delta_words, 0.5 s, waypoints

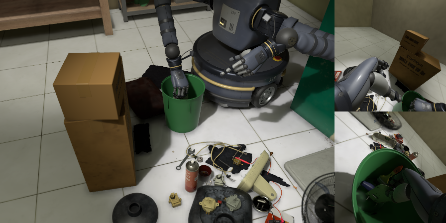R 61 885 1093, -3 100 6, 37 7 -93, 0, tips 15 39 124, 21 52 124, 2 50 125, -12 49 120, -28 49 109. L 218 583 887, -72 58 37, 46 1 89, 65, tips 15 8 124, 15 -101 125, 6 -44 74, -10 -40 66, -21 -39 59. Camera 1064, -1 67 74, 100 2 0

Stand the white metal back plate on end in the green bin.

R left 4 up 1 away 10 tipaway 2 tipleft 1 open 1t500498500i500503500m500502500r500502500l500502500 L right 0 close 1t500501500i500500500m500500499r500500500l499500499
